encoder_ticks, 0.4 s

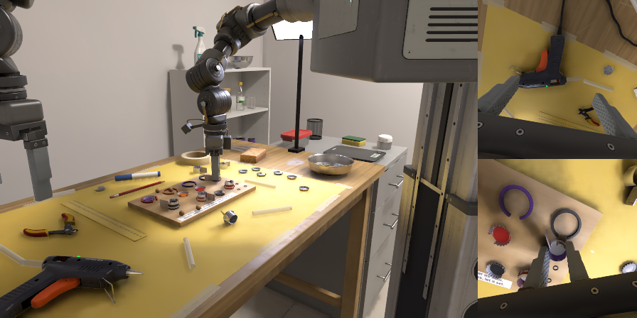R joints 77 58 -121 118 -55 -25 -35, 348 -378 35, 0 0 -100, -2 -100 0, 25. L joints 99 5 -121 71 -64 18 39, 606 110 185, 0 0 -100, 88 -47 0, 110. Torso joints 788. Base. Camera 291 580 357, -1 -96 -28, -100 1 0
2926,2705,677,3391,1423,1769,1654,25,3171,2109,673,2852,1319,2251,2490,110,788,0,0,2048

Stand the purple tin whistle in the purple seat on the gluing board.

2940,2711,680,3406,1407,1774,1663,21,3171,2109,673,2853,1319,2251,2490,110,788,0,0,2048
